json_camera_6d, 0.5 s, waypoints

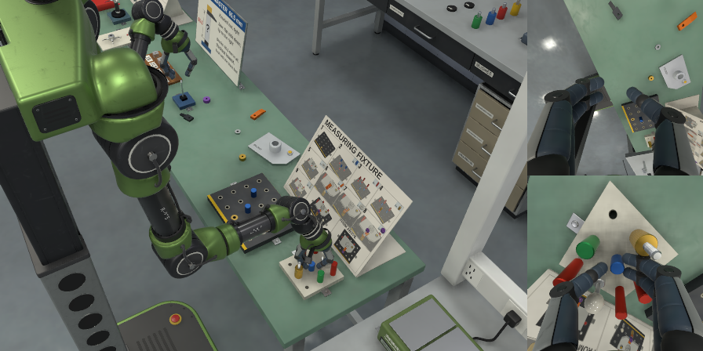R 146 260 1577, 0 69 72, -97 -18 17, 20, tips 0 -19 146, 12 18 146, -12 18 146. L -276 -339 1759, 0 69 72, 100 -6 6, 32, tips 0 25 146, 12 -24 147, -12 -24 146. Base. Camera 1367, 0 -69 -72
{"right": {"position": [0.146, 0.260, 1.577], "rotation": [-0.251, 0.698, -0.671, -0.968, -0.183, 0.172], "gripper": 0.020, "thumb": [0.000, -0.019, 0.146], "index": [0.012, 0.018, 0.146], "middle": [-0.012, 0.018, 0.146]}, "left": {"position": [-0.276, -0.339, 1.759], "rotation": [-0.085, -0.722, 0.686, 0.996, -0.060, 0.060], "gripper": 0.032, "thumb": [0.000, 0.025, 0.146], "index": [0.012, -0.024, 0.147], "middle": [-0.012, -0.024, 0.146]}, "base": [0.000, 0.000, 0.000]}

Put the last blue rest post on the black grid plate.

{"right": {"position": [0.146, 0.260, 1.577], "rotation": [-0.251, 0.698, -0.671, -0.968, -0.184, 0.171], "gripper": 0.000, "thumb": [0.000, -0.012, 0.145], "index": [0.012, 0.014, 0.147], "middle": [-0.012, 0.014, 0.147]}, "left": {"position": [-0.276, -0.339, 1.759], "rotation": [-0.085, -0.722, 0.686, 0.996, -0.060, 0.060], "gripper": 0.032, "thumb": [0.000, 0.025, 0.146], "index": [0.012, -0.023, 0.147], "middle": [-0.012, -0.024, 0.146]}, "base": [0.000, 0.000, 0.000]}
